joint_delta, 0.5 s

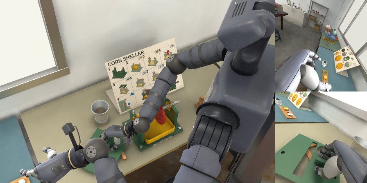R joints 49 6 -104 77 -5 -57 117, 486 115 843, 15 31 -94, 99 1 16, 29, tips 16 25 124, 21 69 125, 4 69 125, -12 70 121, -27 72 109. L joints 3 61 3 128 13 -79 129, 537 439 1220, 83 -15 -53, -18 -98 0, 51, tips 15 -2 125, 15 -93 125, 6 -44 74, -10 -40 66, -22 -39 60. Torso joints 859. Base. Camera 65 708 2071, 27 -59 -76, -90 -43 1

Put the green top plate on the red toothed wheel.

R499499500497500501500488t500506500i500493500m500491500r500492500l500491500 L501500499499500500500501t501500500i500501500m500500500r500500500l500500500
